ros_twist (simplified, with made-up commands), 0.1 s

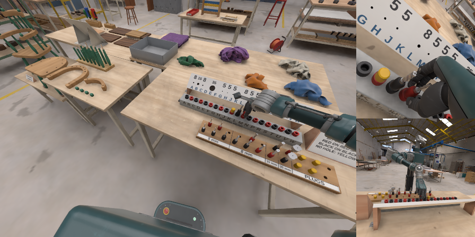R 639 -255 84, 3 -3 -100, 97 -26 3, 12, tips 14 30 124, 24 59 126, 6 55 125, -10 43 56, -22 41 51. Base. Camera 128 12 612, 59 13 -79, 22 -98 0

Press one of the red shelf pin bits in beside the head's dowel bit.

twist: {linear: {x: -0.004, y: 0.002, z: 0.013}, angular: {x: 0.00, y: 0.00, z: 0.00}}
gripper: {position: 0.013}
thumb: {thumb_x: -0.001, thumb_y: -0.014, thumb_z: -0.002}
index: {index_x: -0.001, index_y: 0.010, index_z: -0.003}
middle: {middle_x: 0.000, middle_y: 0.010, middle_z: -0.002}
ring: {ring_x: 0.000, ring_y: 0.000, ring_z: 0.000}
little: {little_x: 0.000, little_y: 0.000, little_z: 0.000}
cmd_vel: {linear: {x: 0.000, y: 0.000}, angular: {z: 0.00}}
